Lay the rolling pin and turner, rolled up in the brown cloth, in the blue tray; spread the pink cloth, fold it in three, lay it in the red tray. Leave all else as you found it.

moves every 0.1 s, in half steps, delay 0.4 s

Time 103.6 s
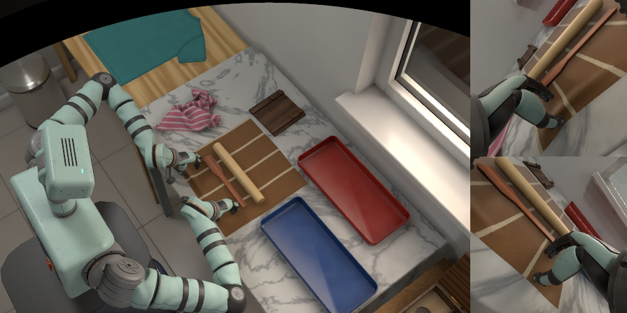C560 R474921441502600501582498557041t512510604i518563606m503563605e482878357 L444921484502600501418502443037t512489604i518441605m504438605e378855525

R507504504t500502500i500494500m500495500 L507504504t501494500i500505500m500506500
R505504504i500494500m500495500 L507504504t500493500i500505500m500506500
R506504502i500494500m500495500 L505504506i500505500m499506500
R506504502i500493500m500495500 L505504506t501493500i500506500m499506500
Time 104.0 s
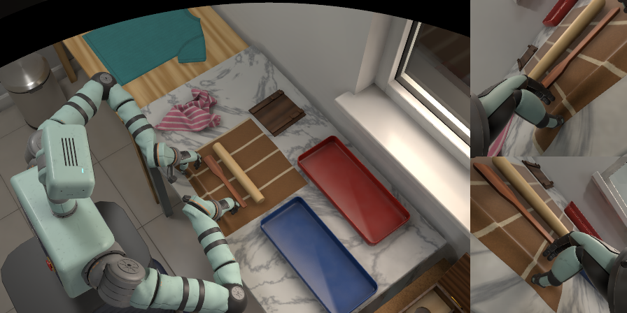C560 R476921442502600501582498557037t512507604i518556606m503557605e482878358 L445921485502600501418502443030t512488605i518447605m504445606e378855525

R506504502i500493500m500495500 L505506506t501493500i500506500m500506500e504498499
R505504504i500493499m500495500 L505506504t500492500i500506499m500506499
R505504504i500493498m500495500 L505506504t500492499i500506498m500506499
R505504504i500494498m500495500 L507506506t500491500m500506500
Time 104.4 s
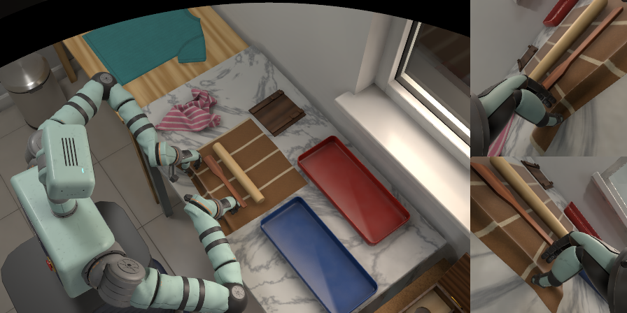C560 R477921443502600502582497557031t512507604i518549606m503551605e482878358 L447921486502600501418502443020t512485605i518453606m503452606e379855525

R506504502m500495500 Lt501491500i500503499m500504500
R504504501m500495500 L503504505
Rt500510500i500501500m500499499 L501506502t501491500
R502504501t501517499i499496498m500498498 Lt500491499
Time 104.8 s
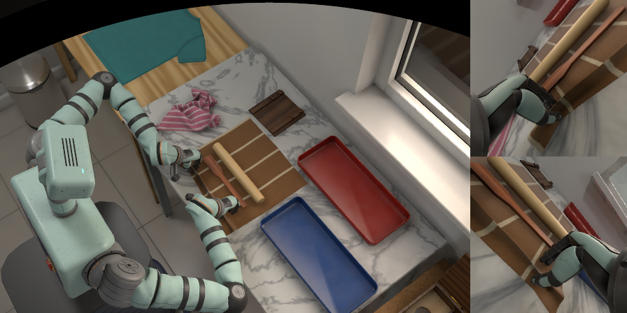C560 R478921444502600502582497557024t512506604i518541605m503544605e482877359 L448921486502600501418502443008t512481605i518460604m503459605e379854525

Rt501524497i499492496m500496497 Lt500490499
Rt502522497i499491496m500495498 Lt500494499i500498501
Rt501515497i499493497m501495499 Lt501488497i499503499m501503499
Rt501513497m501496500 Lt502482493i499508496m501505497
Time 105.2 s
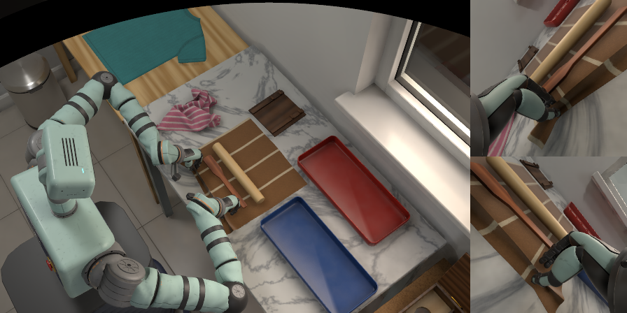C560 R478921444502600502582497557018t512509604i518538604m504540605e482877359 L448921487502600501418503443000t512475605i518462604m503462605e379854525

Rt501514496i499493496 Lt503478492i499512495m501506496
Rm500498499
Lt502480492i499511495
Rt501514496
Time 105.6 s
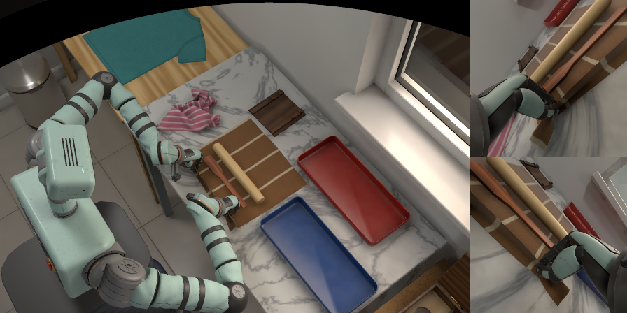C560 R478921444502600502582497557000t513523603i516534603m504535603e482877359 L448921487502600502418503443000t512471605i517460605m504462606e379854525

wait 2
R502492501 L501494502
R504474501 L503478505
R504470501t501514496 L503474503
L498482499
